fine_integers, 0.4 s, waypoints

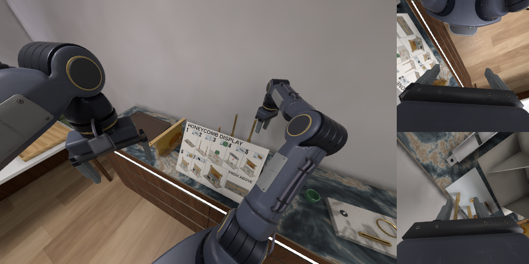R 335 -622 244, -1 1 -100, 0 100 1, 50. L 309 6 409, 0 0 -100, 0 100 0, 110. Base. Camera 44 -47 686, 65 -40 -65, -53 -85 0
33472,-62219,24352,24,-31340,-181,5046,30926,620,40858,-5,-31397,-22,11000,0,0,0

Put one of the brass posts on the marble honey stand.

33493,-64671,22902,4,-31367,-72,5047,30906,708,40875,-2,-31406,-18,11000,11,-2,2
